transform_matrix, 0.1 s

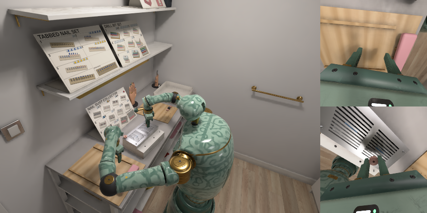R 478 -130 148, 0 -1 -100, 70 -72 1, 25. L 517 211 106, 0 0 -100, -99 13 0, 64. Base. Camera 12 754 971, 33 -77 -55, -90 -43 7
right matrix: 0.719 0.695 -0.003 0.478 0.695 -0.719 -0.010 -0.130 -0.009 0.005 -1.000 0.148; gripper: 0.025
left matrix: -0.133 -0.991 0.005 0.517 -0.991 0.133 0.002 0.211 -0.003 -0.005 -1.000 0.106; gripper: 0.064
base: 0.000 0.000 0.000

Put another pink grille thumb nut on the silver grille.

right matrix: 0.725 0.689 0.000 0.477 0.689 -0.725 0.001 -0.075 0.001 -0.001 -1.000 0.155; gripper: 0.000
